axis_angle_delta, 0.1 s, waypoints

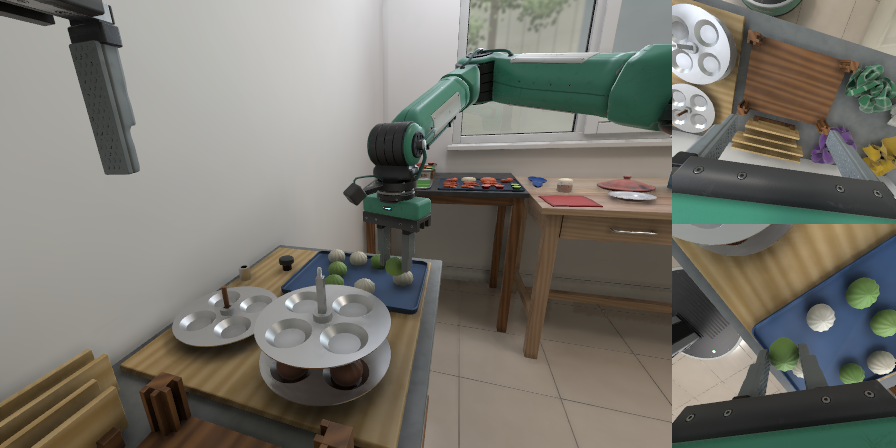R 497 -229 916, -1 0 -100, 88 -47 -1, 36. L 639 204 1152, 0 0 -100, 0 100 0, 110. Base. Camera 449 302 1164, 27 -91 -31, -96 -27 -5

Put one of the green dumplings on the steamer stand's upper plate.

right position: 2.1 4.5 5.4; rotation: -0.02 0.00 -1.00 6.5; gripper: 3.5
left position: 0.0 0.0 0.0; rotation: -0.49 -0.87 -0.06 0.1
base: 0.0 0.0 0.0
